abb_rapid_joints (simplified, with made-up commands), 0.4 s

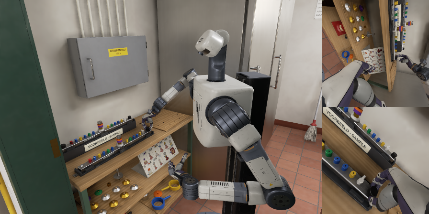R joints 83 98 -115 131 -153 61 -88, 375 -450 51, 0 0 -100, 82 -58 0, 22, tips 14 27 124, 24 64 126, 7 63 126, -10 40 66, -22 39 59. L joints -36 8 -15 123 77 -64 46, 215 -46 53, -29 -92 26, -64 38 66, 96, tips 15 12 123, 21 -106 124, 4 -106 125, -13 -107 122, -28 -104 102. Torso joints 686. Base. Camera 329 808 662, -4 -94 -34, -100 6 -4
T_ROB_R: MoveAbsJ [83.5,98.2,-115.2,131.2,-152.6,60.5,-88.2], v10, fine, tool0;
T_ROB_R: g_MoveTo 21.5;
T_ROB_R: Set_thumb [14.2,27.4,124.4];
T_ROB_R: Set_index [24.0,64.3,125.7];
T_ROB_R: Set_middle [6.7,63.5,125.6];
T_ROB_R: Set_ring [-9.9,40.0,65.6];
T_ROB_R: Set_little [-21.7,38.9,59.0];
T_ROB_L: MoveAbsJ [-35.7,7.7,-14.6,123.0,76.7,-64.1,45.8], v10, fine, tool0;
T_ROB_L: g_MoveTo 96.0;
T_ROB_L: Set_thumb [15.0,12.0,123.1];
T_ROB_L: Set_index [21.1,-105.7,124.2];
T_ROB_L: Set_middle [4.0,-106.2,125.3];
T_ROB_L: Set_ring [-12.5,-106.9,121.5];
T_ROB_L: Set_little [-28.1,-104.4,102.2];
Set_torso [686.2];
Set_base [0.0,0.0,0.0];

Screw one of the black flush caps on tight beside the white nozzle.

T_ROB_R: MoveAbsJ [86.8,80.2,-115.9,125.5,-134.2,94.0,-41.6], v200, fine, tool0;
T_ROB_R: g_MoveTo 3.4;
T_ROB_R: Set_thumb [17.2,47.5,119.0];
T_ROB_R: Set_index [22.9,52.8,123.2];
T_ROB_R: Set_middle [5.8,56.7,122.6];
T_ROB_R: Set_ring [-9.9,40.0,63.1];
T_ROB_R: Set_little [-20.6,39.9,57.0];
T_ROB_L: MoveAbsJ [-35.7,7.6,-14.7,122.6,76.8,-64.1,45.5], v10, fine, tool0;
Set_torso [688.3];
Set_base [-0.1,0.0,0.0];
